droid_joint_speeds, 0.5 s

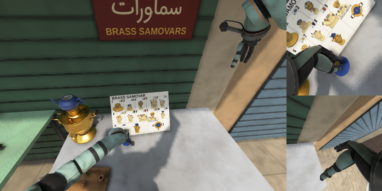R joints 124 80 -104 83 -137 114 -138, 520 -441 576, 0 0 -100, 50 -87 0, 81, tips 13 -10 103, 18 89 104, 3 90 105. L joints 42 15 -48 65 30 -61 61, 553 50 61, 0 -1 -100, -98 18 -1, 9, tips 12 -26 105, 20 -48 106, 6 -47 105. Torso joints 319. Base. Camera 111 -11 743, 80 -9 -60, -10 -99 0

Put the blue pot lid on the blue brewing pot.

[0.00, 0.00, 0.00, 0.00, 0.00, 0.00, 0.00, 0.00, 0.000, 0.000, 0.000, 0.000, 0.000, 0.000, 0.000, 0.000, 0.000, 0.06, 0.32, 0.31, 0.63, 0.49, -0.72, 0.11, 1.00, 0.000, -0.003, -0.002, 0.000, 0.000, 0.000, 0.000, 0.000, 0.000, 0.001, 0.000, 0.000, 0.000]
